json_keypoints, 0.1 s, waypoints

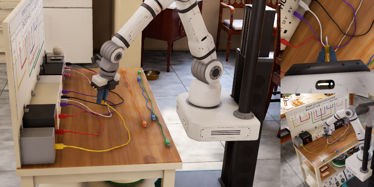R 533 152 836, 18 -20 -96, -75 -67 0, 14. Base. Camera 555 1654 1471, -11 -92 -37, -99 11 3
{"arm": {"points": [511.6, 175.6, 951.6, 545.9, 163.0, 836.0, 520.5, 140.4, 835.9]}, "base": [0.0, 0.0, 0.000]}

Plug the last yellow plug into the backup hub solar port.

{"arm": {"points": [518.4, 182.0, 950.6, 550.3, 167.5, 835.4, 536.6, 152.7, 835.3]}}
